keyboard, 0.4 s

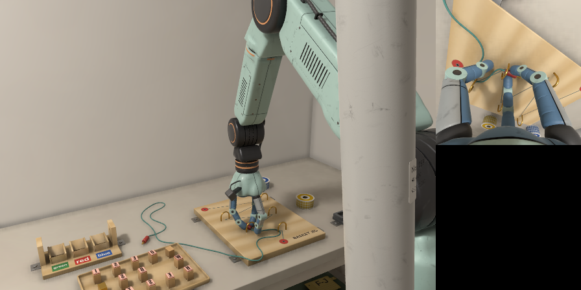R 73 511 889, 4 100 -6, -48 7 87, 26, tips 0 -38 146, 11 6 148, -12 6 148. Base. Camera 548, -1 31 95, 100 2 0

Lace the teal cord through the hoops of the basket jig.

> x17 index -7 -2 -5 middle 10 -3 -5
